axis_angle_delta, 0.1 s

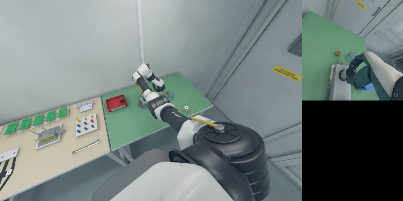R 524 -436 116, 0 0 -100, -57 -82 0, 27, tips 17 25 125, 24 67 125, 6 69 125, -10 43 56, -22 42 51. Base. Head -34 50. Camera 59 -49 701, 53 -36 -77, -56 -83 0

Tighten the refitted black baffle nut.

position: -0.1 0.2 0.0; rotation: 0.02 0.03 1.00 17.0; gripper: 3.5; thumb: 0.0 -0.4 0.0; index: -0.1 0.5 0.0; middle: -0.1 0.5 0.0; ring: 0.0 0.0 0.0; little: 0.0 0.0 0.1
base: 0.0 0.0 0.0
